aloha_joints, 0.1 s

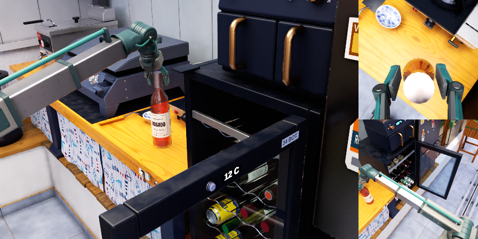R joints -13 104 177 162 15 -78 148, 888 250 516, 36 34 -87, 71 -71 2, 52. Torso joints 686. Base. Camera 276 -1023 981, 44 80 -41, 87 -49 -5
[-0.226, 1.809, 0.177, 0.162, 0.255, -1.364, 2.584, 0.54, 0.686, 0.000, 0.000, 0.000]

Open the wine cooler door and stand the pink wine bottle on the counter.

[-0.224, 1.812, 0.176, 0.161, 0.256, -1.366, 2.582, 0.83, 0.686, 0.000, 0.000, 0.000]
